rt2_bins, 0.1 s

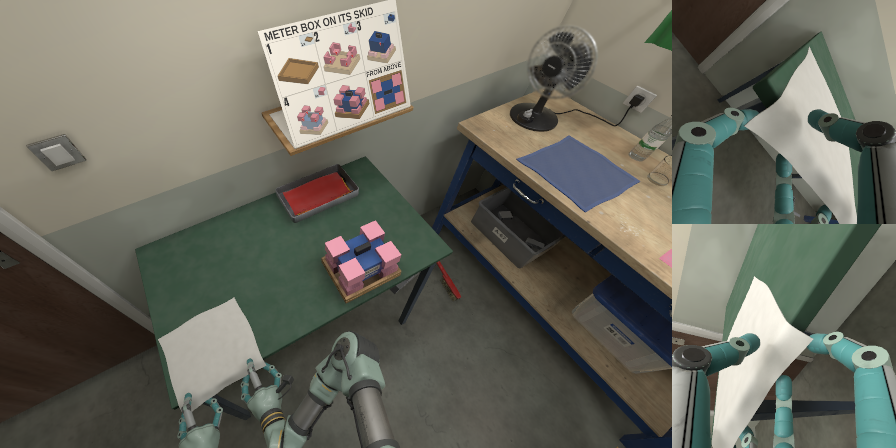R 512 -92 -9, 94 1 -35, -35 0 -94, 51, tips 0 -35 146, 29 17 146, -28 16 146. L 511 85 -10, 94 1 -34, 34 0 94, 52, tips 0 35 146, 30 -17 146, -29 -17 146. Base. Camera 216 -201 993, 51 -29 -81, -50 -87 0

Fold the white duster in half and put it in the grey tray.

0 128 127 129 128 128 128 175 128 128 128 128 128 128 130 127 129 127 128 129 128 128 128 177 128 128 130 130 127 130 127 127 130 128 128 128
